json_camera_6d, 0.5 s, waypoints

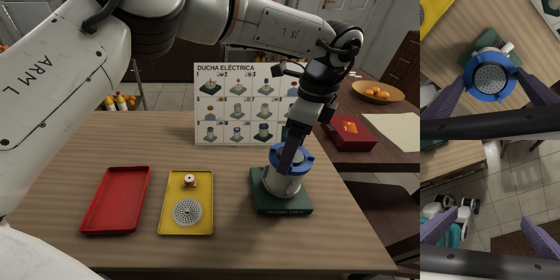R 391 96 51, 0 76 66, 89 30 -34, 128. L 203 37 489, 0 75 66, 58 -54 61, 104. Base. Head 27 41. Camera 509, 0 -76 -66
{"right": {"position": [0.391, 0.096, 0.051], "rotation": [0.453, -0.584, 0.673, 0.891, 0.297, -0.342], "gripper": 0.128}, "left": {"position": [0.203, 0.037, 0.489], "rotation": [-0.814, -0.383, 0.437, 0.581, -0.536, 0.613], "gripper": 0.104}, "base": [0.000, 0.000, 0.000], "head": [0.470, 0.714]}

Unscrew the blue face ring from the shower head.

{"right": {"position": [0.391, 0.096, 0.051], "rotation": [0.453, -0.584, 0.673, 0.891, 0.297, -0.342], "gripper": 0.128}, "left": {"position": [0.204, 0.039, 0.488], "rotation": [-0.811, -0.385, 0.441, 0.585, -0.534, 0.610], "gripper": 0.118}, "base": [0.000, 0.000, 0.000], "head": [0.470, 0.714]}
